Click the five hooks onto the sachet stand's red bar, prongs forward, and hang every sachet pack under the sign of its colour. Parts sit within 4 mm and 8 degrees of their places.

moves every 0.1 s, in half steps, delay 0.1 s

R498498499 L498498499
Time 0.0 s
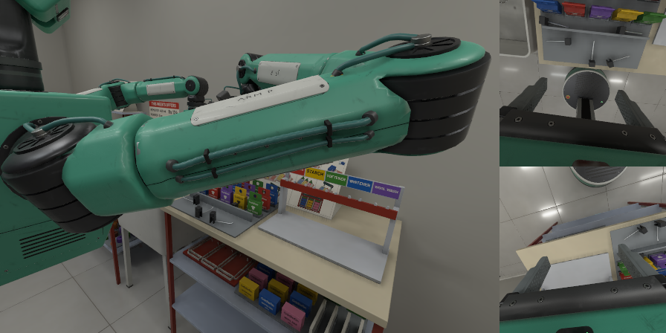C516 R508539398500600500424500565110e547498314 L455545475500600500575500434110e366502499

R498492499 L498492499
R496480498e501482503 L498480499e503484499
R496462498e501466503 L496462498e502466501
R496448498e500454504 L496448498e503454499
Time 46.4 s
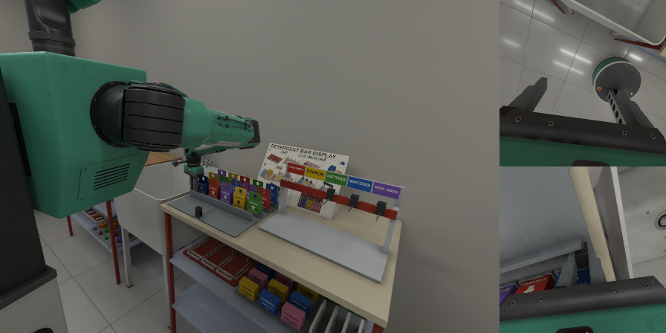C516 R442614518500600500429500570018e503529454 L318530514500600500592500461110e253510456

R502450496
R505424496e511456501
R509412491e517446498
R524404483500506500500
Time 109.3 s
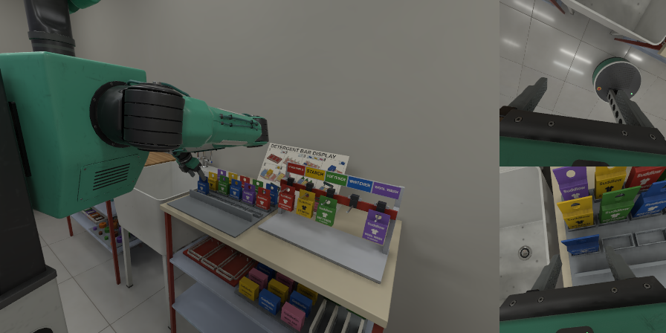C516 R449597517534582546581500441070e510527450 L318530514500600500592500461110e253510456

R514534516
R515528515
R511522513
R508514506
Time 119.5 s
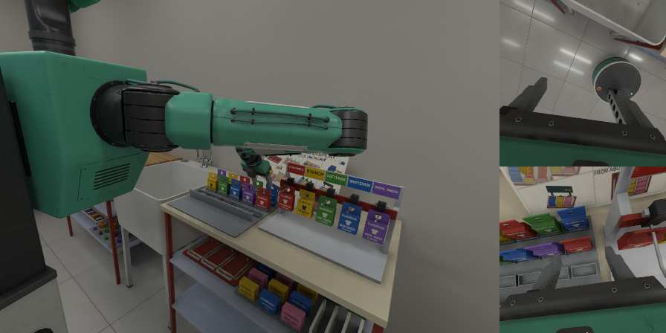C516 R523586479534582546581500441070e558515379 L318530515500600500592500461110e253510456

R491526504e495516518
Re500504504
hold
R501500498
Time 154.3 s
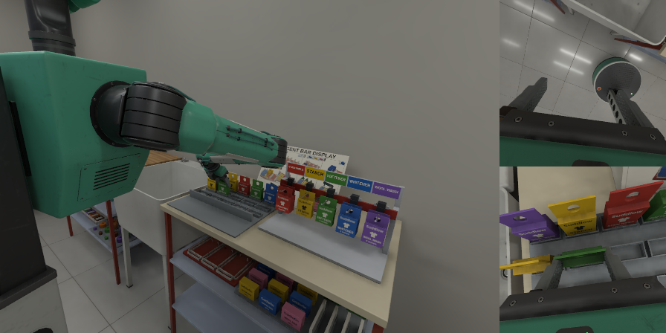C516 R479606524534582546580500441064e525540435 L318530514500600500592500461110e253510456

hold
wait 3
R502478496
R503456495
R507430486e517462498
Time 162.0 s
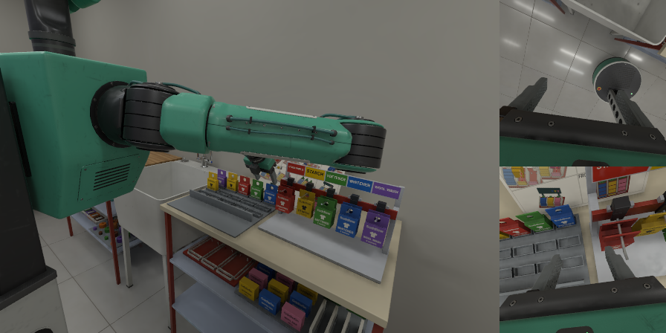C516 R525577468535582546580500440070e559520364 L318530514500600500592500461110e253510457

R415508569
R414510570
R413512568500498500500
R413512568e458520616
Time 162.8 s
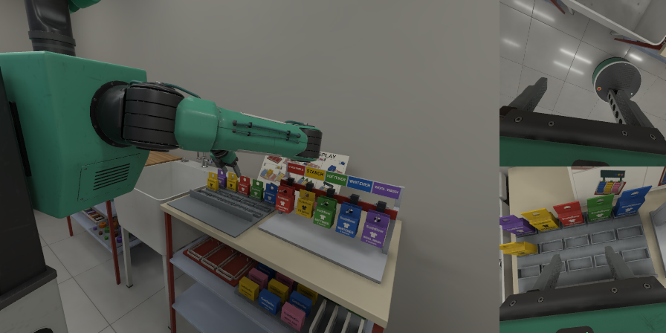C516 R489582497535582546580500440070e545528414 L318530514500600500592500461110e253510456

R415512569e429518589
R415512569e425514585
R416512567
R421518570502498501500
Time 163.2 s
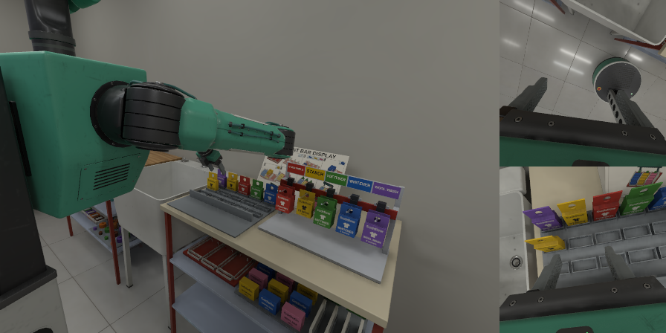C516 R471585512535582546580500440070e530532433 L318530515500600500592500461110e253510456

R433526569
R454526558
R474520538
R491512518
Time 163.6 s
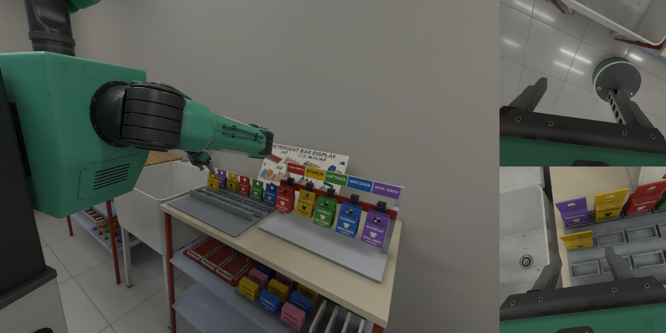C516 R458591526534582546580500441070e515535445 L317530515500600500592500461110e253510456

R498504504
hold
hold
hold
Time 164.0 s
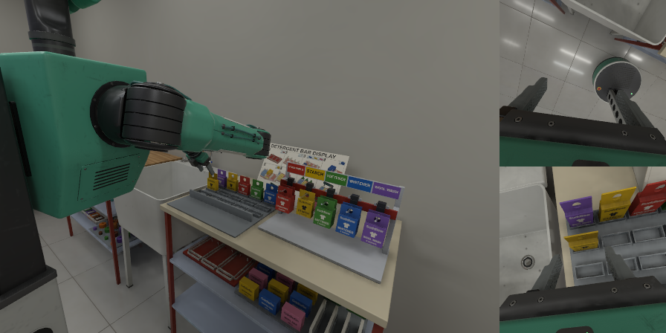C516 R457592527534582546581500441070e512536447 L318530514500600500592500461110e253510456

hold
R504498497
hold
hold
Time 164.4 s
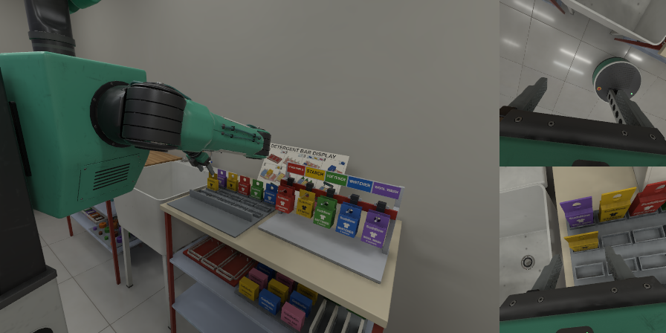C516 R457592528534582546581500441070e512536447 L318530515500600500592500461110e253510456

hold
R507512504
R514528512
R518540518
R518538521
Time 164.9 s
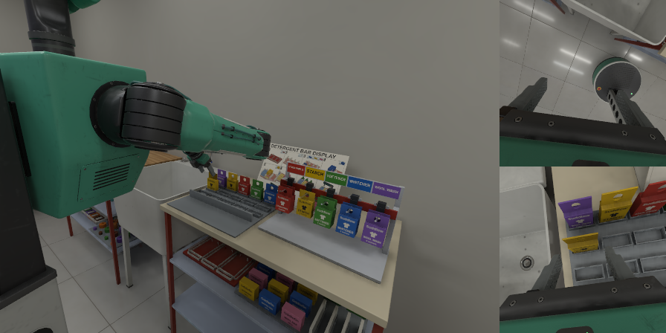C516 R459595529534582546581500441070e512538446 L318530514500600500592500461110e253510456

R517536520
R514532516500500500500
R513528514
R510522512
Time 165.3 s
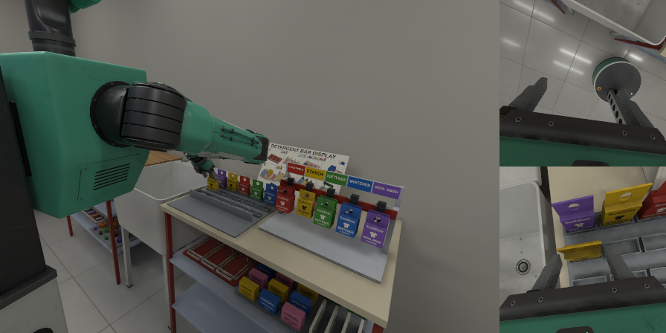C516 R462603533534582546581500441070e511541446 L318530515500600500592500461110e253510456

R506512505
R503504499
hold
R502498496500500500497
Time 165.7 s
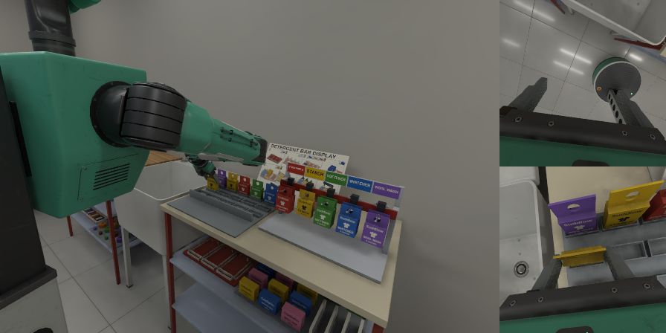C516 R463606535534582546581500441070e510543446 L318530515500600500592500461110e253510456

hold
R501498498500500500497
hold
R502498496500500500497
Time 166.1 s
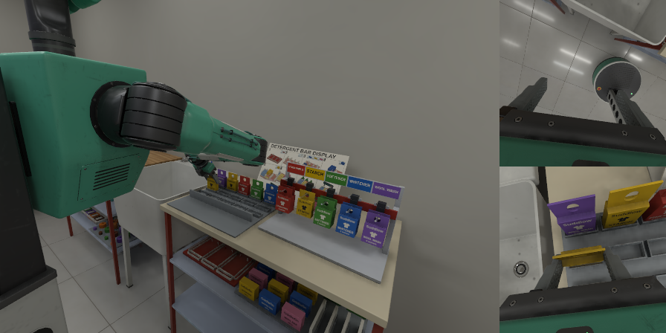C516 R463606535534582546581500441064e510543446 L318530514500600500592500461110e253510456

hold
hold
hold
R502478496
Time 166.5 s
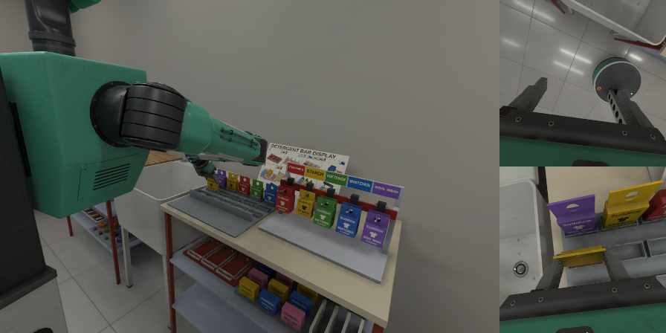C516 R463606535534582546581500441062e510543446 L318530514500600500592500461110e253510456

R503454495
R507430486e521462499
R516422474e531458493
R531436453e549466476
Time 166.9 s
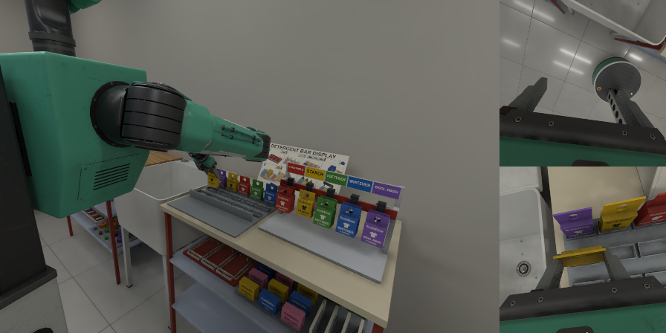C516 R464596534534582546581500441062e512538446 L318530515500600500592500461110e253510456

R547462432
R559484416500502500500
R563494409
R566500403
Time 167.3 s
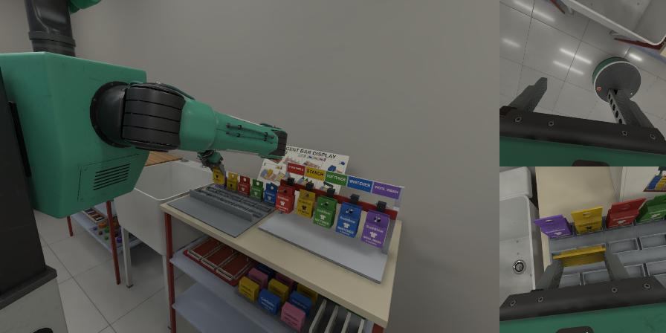C516 R474589520534582546580500440062e525533438 L318530514500600500592500461110e253510456

R567502402
R565502405e566488417
R566502403
R565498405
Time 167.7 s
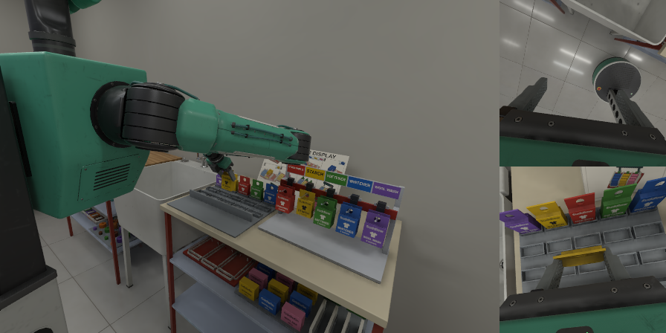C516 R487589500534582546580500440062e540533421 L318530514500600500592500461110e253510456

R566500403
R566500403
R565500405e541484391
R564500407e536476388
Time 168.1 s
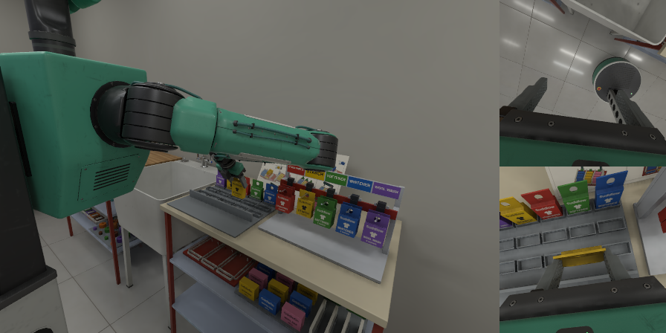C516 R501589481534582546580500440062e551531399 L318530514500600500592500461110e253510456

R568500407e529474380
R573500412e521476371
R579500417500502500500e513470371
R586498425
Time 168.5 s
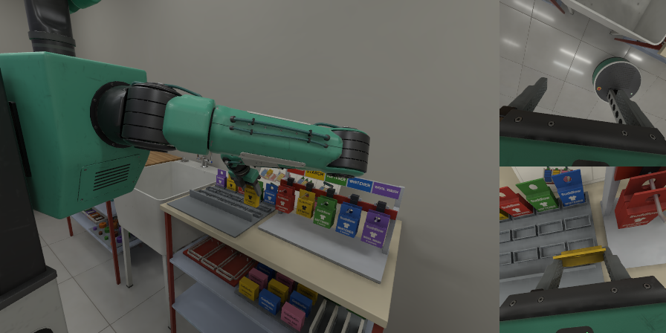C516 R515590462534582546580500440062e558526374 L318530514500600500592500461110e253510456

R590498431
R592500435
R593500438
R594498440
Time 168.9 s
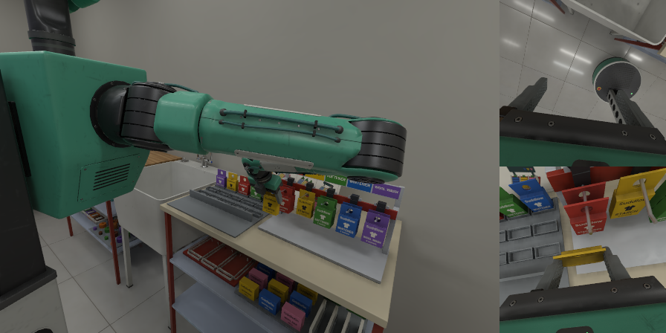C516 R534590448535582546580500440062e557519347 L318530514500600500592500461110e253510456

R589498440
R570498453
R549498467
R524498483
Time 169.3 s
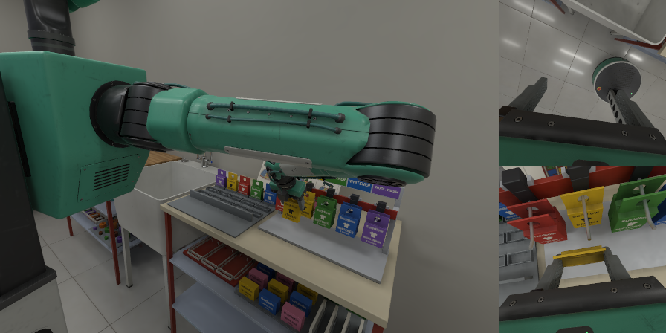C516 R550590438535582546580500440062e552513329 L318530514500600500592500461110e253510457

hold
hold
R498498499
hold
hold
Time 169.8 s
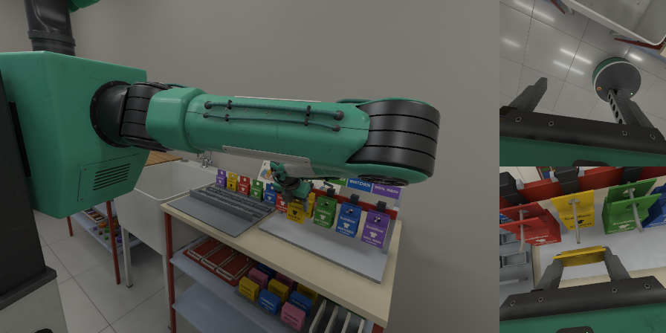C516 R553590436535582546580500440062e551512326 L318530514500600500592500461110e253510457

R498498499
hold
hold
R498498499
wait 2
R509500509500502500500
R518502518
R522504527
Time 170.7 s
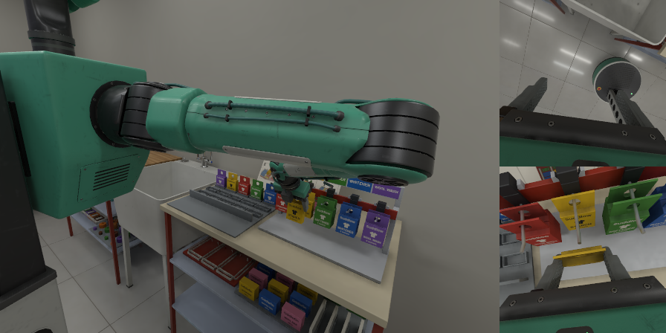C516 R554590437535582545580500439062e551512327 L318530514500600500592500461110e253510457

R525504531
R525504533
R528502533
R521506524
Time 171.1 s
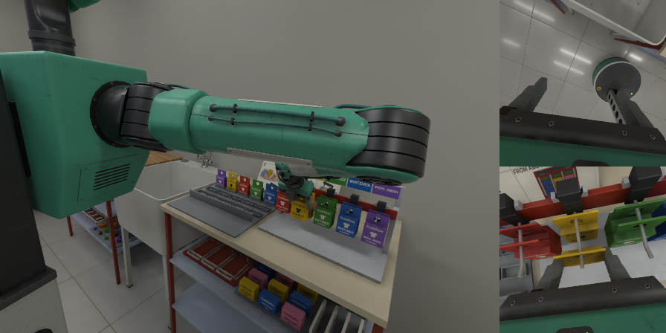C516 R559591444535582545579500439062e554514333 L318530514500600500592500461110e253510457

R514508516
R507506508
hold
hold
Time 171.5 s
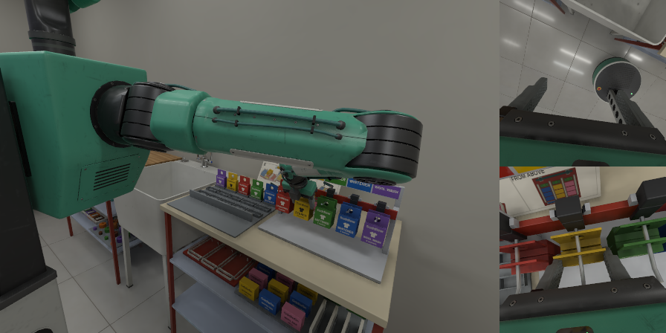C516 R562593448535582545579500439062e555516337 L318530514500600500592500461110e253510456

hold
R499498497500500500505
hold
hold
